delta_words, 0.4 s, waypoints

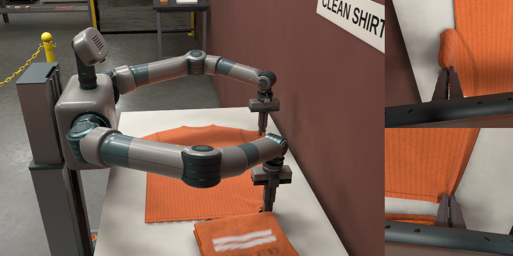R 263 911 1067, 0 100 0, 100 0 8, 4. L 316 881 1559, 0 100 0, -100 0 -8, 4. Base. Camera 1733, 0 48 88, 100 1 0

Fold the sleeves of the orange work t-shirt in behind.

R left 14 up 13 near 2 tipaway 1 tipright 8 close 4 L left 42 up 44 near 4 tipaway 0 open 1 B500500500
